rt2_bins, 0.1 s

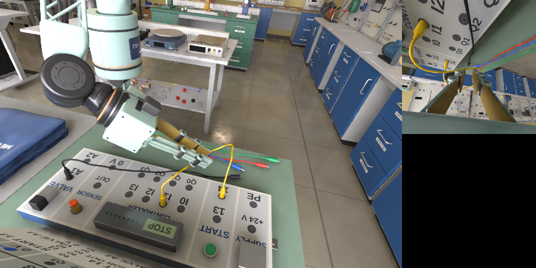R 736 -766 896, 75 29 -59, -36 93 0, 23. Camera 808 -1166 1279, -15 78 -61, 97 25 8

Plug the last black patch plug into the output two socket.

0 128 128 127 128 128 128 221
